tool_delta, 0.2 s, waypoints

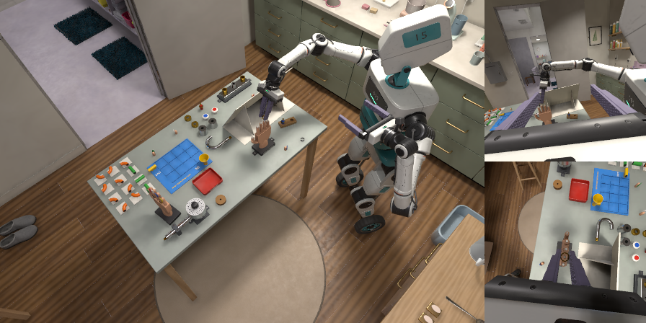R 18 1272 1117, -25 94 -23, -67 0 74, 22. L 383 1054 931, -54 11 83, 84 2 54, 128. Base. Camera 1526, -6 83 55, 100 7 0

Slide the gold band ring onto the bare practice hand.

R499501502500500500478 L500500500 B500500500
